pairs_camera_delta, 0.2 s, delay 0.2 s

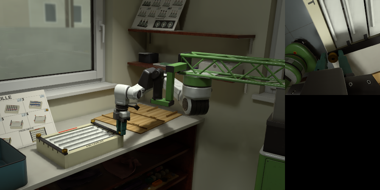R -116 200 1585, -5 97 23, -59 -21 78, 31. Base. Camera 678, 3 -97 -25

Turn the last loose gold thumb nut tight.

position x=+0 y=+0 z=+1 rotation rx=+2.4 ry=-51.1 rz=-12.3 | base forward=+0 left=+0 turn_left=+0.0
